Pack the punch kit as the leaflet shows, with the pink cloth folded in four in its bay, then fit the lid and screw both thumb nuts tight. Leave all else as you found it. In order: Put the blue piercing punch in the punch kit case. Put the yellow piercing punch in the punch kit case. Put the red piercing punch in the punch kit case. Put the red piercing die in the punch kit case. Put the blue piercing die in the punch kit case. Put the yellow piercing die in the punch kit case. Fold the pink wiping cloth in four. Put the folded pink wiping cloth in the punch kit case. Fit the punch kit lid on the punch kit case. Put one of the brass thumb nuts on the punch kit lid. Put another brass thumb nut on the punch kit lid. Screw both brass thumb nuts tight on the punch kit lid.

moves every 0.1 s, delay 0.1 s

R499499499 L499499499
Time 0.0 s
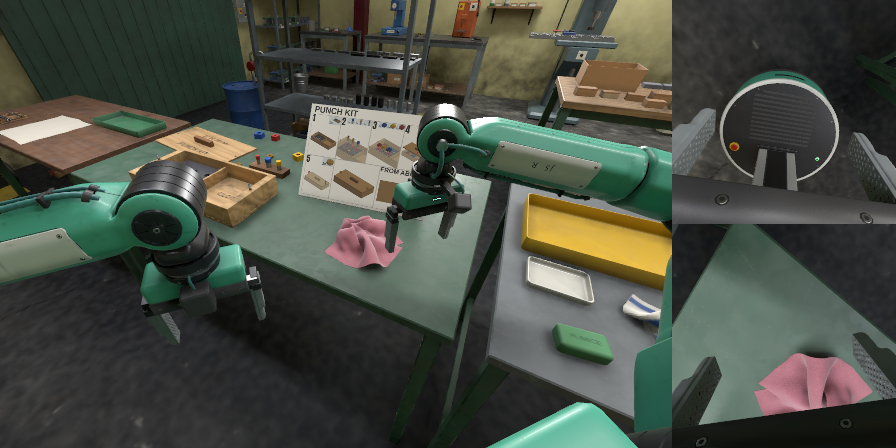C538 R544600356500600501406500467110e630558324 L460601310500600501594500534110e373560282 E481538

B501501500
B504503499
B508505498
R499499499 B512508497
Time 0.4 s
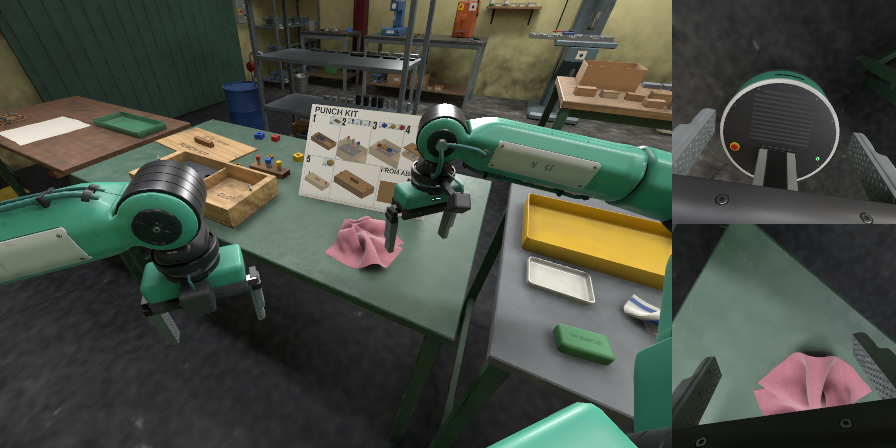C538 R543600356500600501406500467110e629558325 L460601310500600501594500533110e372560282 E481538

B516512496
B520514496
B524517495
L500500499 B528519494
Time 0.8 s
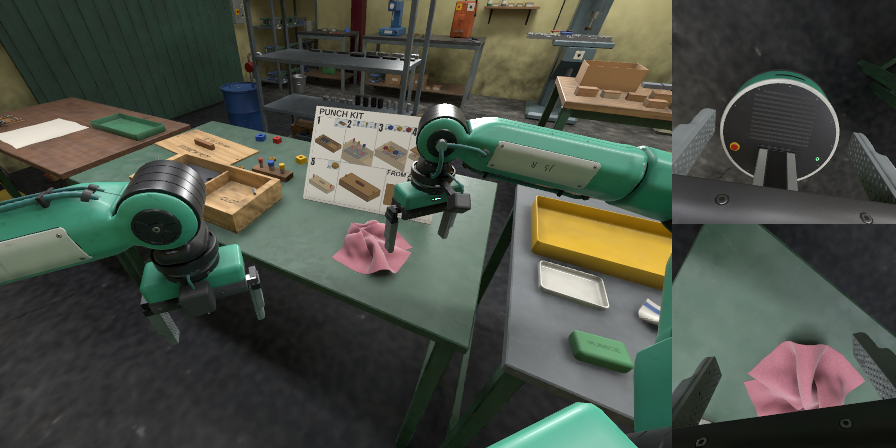C538 R543600356500600500406500467110e629558325 L460601310500600501594500534110e372560282 E481538

B531521493
B534524492
B538527491
B542528491
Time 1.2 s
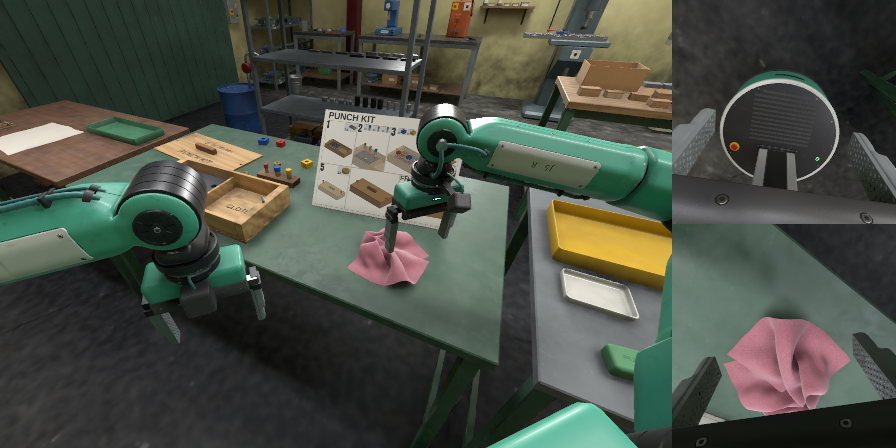C538 R543600356500600500406500467110e629558325 L460601310500600501594500534110e372560282 E481538

B544530490
B547532489
B549534489
B552536489
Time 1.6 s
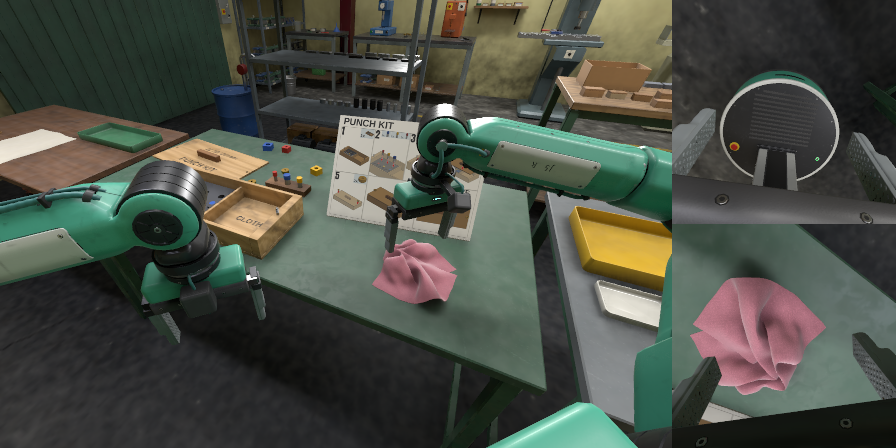C538 R543600356500600500406500467110e629558325 L460601310500600501594500534110e372560282 E481538

B554537488
B556538487
B557539487
B558540487
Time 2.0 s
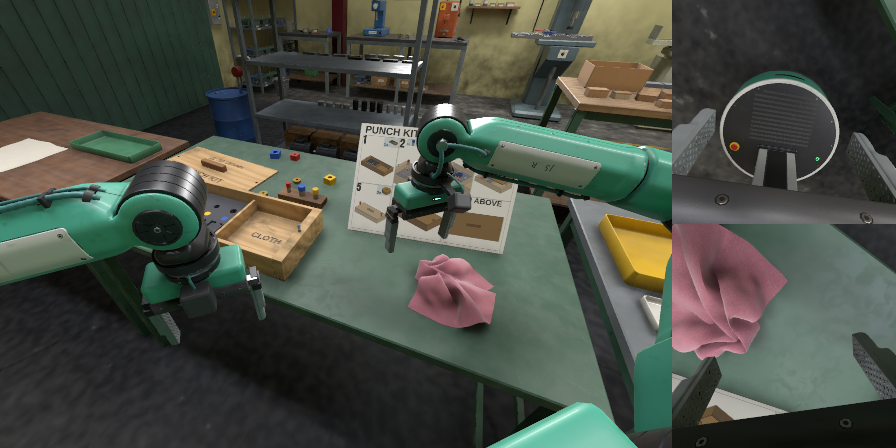C538 R544600356500600500406500467110e630558324 L460601310500600501594500534110e373560282 E481538

B559541487
B560541486
B562542486
B561541487
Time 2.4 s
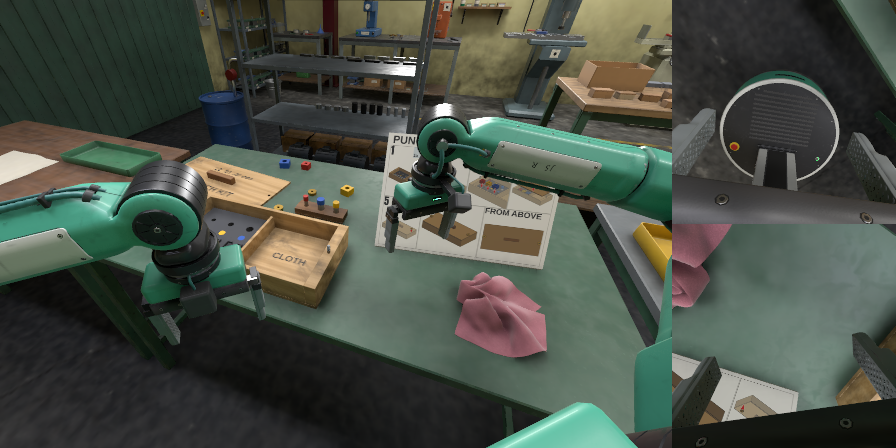C538 R544600356500600500406500467110e630558324 L460601310500600501594500534110e373560282 E481538

B562542486
B560542486
B560542486
B560540487
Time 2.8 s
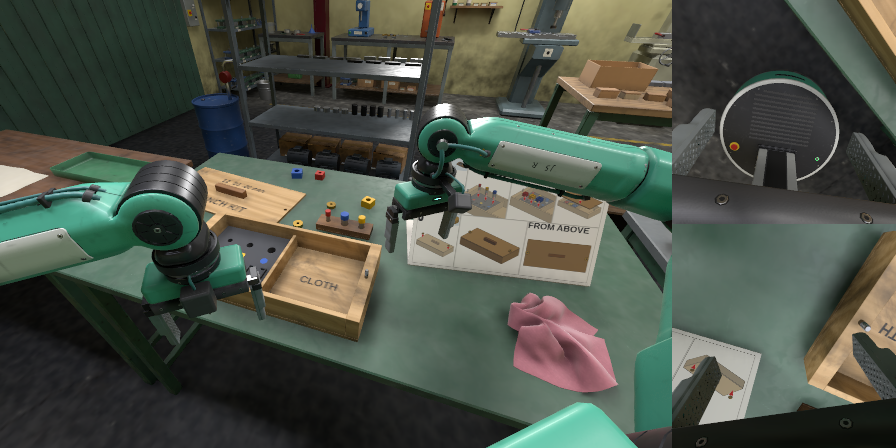C538 R544600355500600500406500467110e630558324 L460601310500600501594500534110e373560282 E481538

B559540487
B557539487
B555538487
B553536488
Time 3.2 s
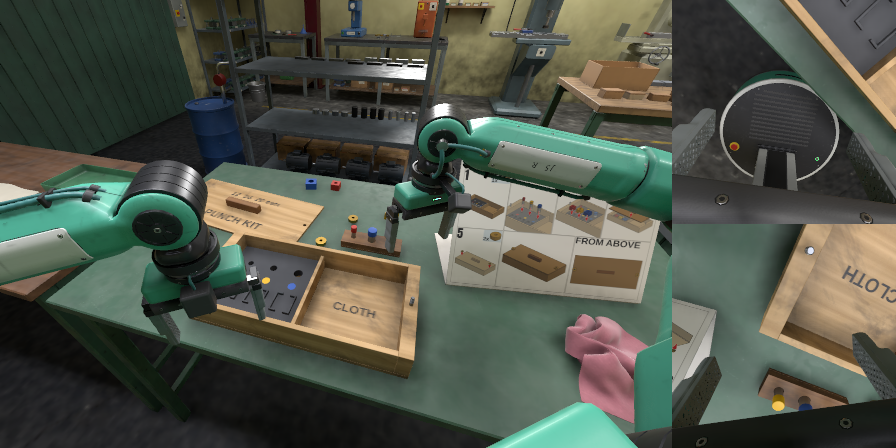C538 R544600355500600500406500467110e630558324 L460601310500600500594500534110e373560282 E481538

B551535489
B549534489
B546532489
B543529490
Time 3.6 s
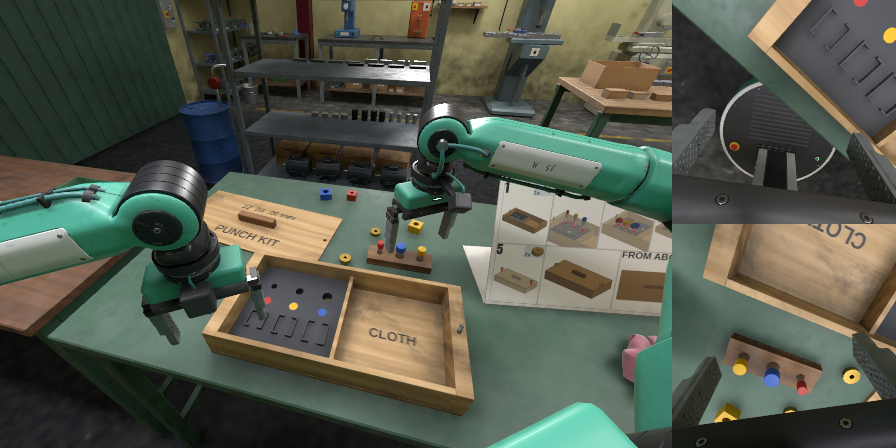C539 R544600355500600500406500467110e631558324 L461601310500600500594500534110e373560281 E481538

B541528491
L500499499 B537526492
B534524493
B531521493
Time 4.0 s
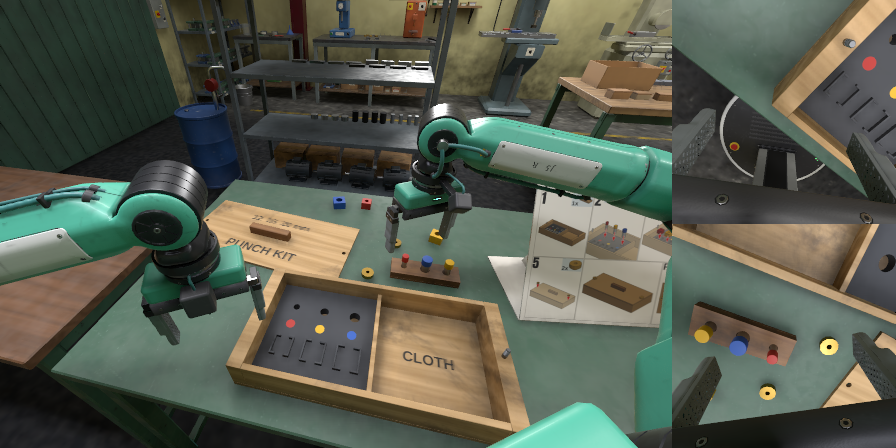C538 R544600355500600500406500467110e630558324 L461601310500600500594500534110e373560282 E481538

B527518494
B523516495
B519514495
B515511496
